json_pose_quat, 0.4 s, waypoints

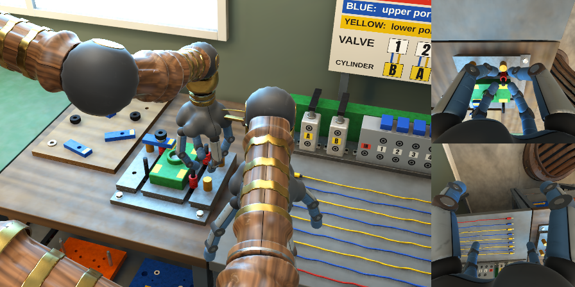R 620 -163 223, 0 0 -100, 0 100 0, 195, tips 0 -110 179, 109 0 179, 0 109 179, -109 0 179. L 625 197 134, 0 0 -100, 10 -100 0, 35, tips 0 28 178, 28 1 179, 0 -27 179, -28 0 178. Base. Camera 328 -757 952, 25 75 -61, 94 -34 -3
{"right": {"position": [0.620, -0.163, 0.223], "rotation": [0.001, 0.000, -1.000, 0.000], "gripper": 0.195, "thumb": [0.000, -0.110, 0.179], "index": [0.109, 0.000, 0.179], "middle": [0.000, 0.109, 0.179], "ring": [-0.109, 0.000, 0.179]}, "left": {"position": [0.625, 0.197, 0.134], "rotation": [0.000, 0.999, 0.048, 0.002], "gripper": 0.035, "thumb": [0.000, 0.028, 0.178], "index": [0.028, 0.001, 0.179], "middle": [0.000, -0.027, 0.179], "ring": [-0.028, 0.000, 0.178]}, "base": [0.000, 0.000, 0.000]}

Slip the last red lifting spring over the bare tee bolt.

{"left": {"position": [0.625, 0.197, 0.137], "rotation": [-0.002, 0.999, 0.048, 0.002], "gripper": 0.037, "thumb": [0.000, 0.034, 0.178], "middle": [0.000, -0.024, 0.179]}, "base": [0.000, 0.000, -0.001]}
